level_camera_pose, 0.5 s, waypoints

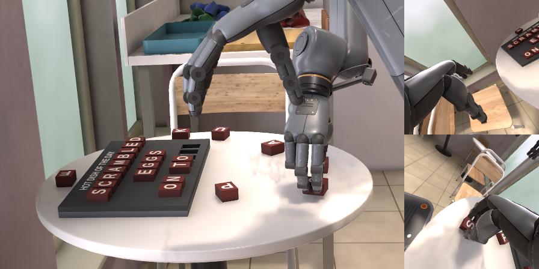R 162 388 1033, -1 100 -1, -37 -1 -93, 26, tips 17 25 124, 25 67 125, 6 66 125, -13 40 66. L 41 184 773, 0 100 0, 100 0 0, 96, tips 17 13 122, 29 -106 123, 6 -107 125, -18 -107 121. Base. Camera 419, -2 28 96, 100 6 0
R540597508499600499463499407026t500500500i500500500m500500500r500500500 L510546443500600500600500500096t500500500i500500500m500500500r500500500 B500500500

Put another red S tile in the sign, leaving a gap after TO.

R532591517499600500468500405010t501515497i500494498m500494498r500500495
